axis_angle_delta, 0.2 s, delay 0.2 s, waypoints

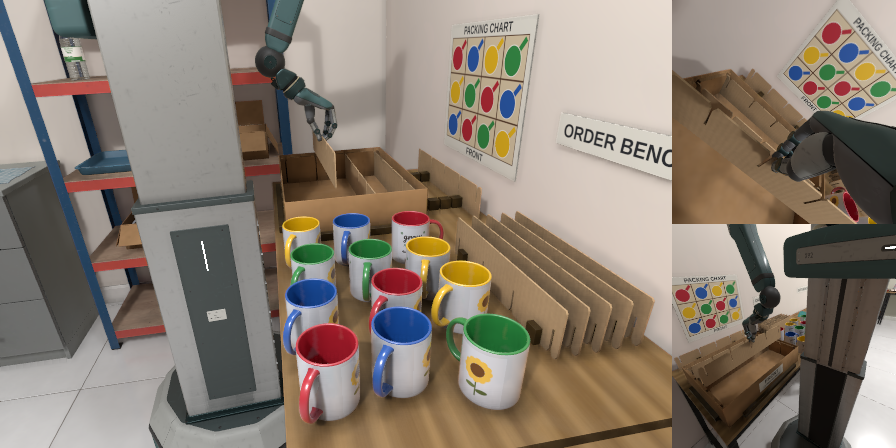R 58 -340 209, 0 -4 -100, -6 -100 4, 0, tips 14 41 124, 21 52 126, 3 53 124. Base. Camera -1060 -148 442, 90 -18 -41, -21 -98 -5

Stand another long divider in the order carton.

position: 0.1 -0.1 -1.3; rotation: 0.66 0.22 -0.72 0.3; gripper: 0.1; thumb: 0.6 3.7 -2.1; index: -0.2 -2.7 -1.5; middle: 0.2 -1.1 -0.6
base: 0.0 0.0 0.0
